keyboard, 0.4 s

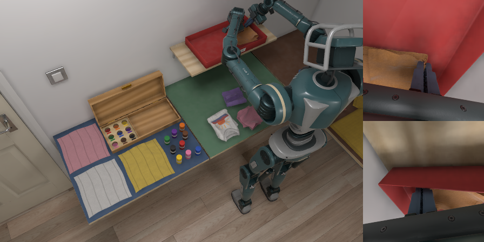R 415 1196 1459, -44 89 13, 48 35 -81, 2. L 334 1199 1409, 10 90 43, -47 -33 82, 3. Base. Camera 1570, 2 84 54, 100 -2 0

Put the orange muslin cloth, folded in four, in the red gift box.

R> w2 x2 L> w1
